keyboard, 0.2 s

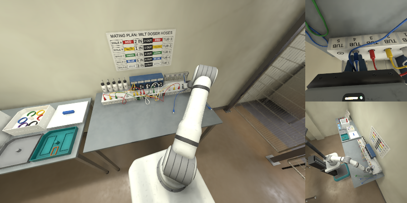R 330 670 839, -14 70 70, -98 1 -21, 14. Base. Head -17 47. Camera 747, 0 73 68, 100 0 0

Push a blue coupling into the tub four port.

> f5 x13
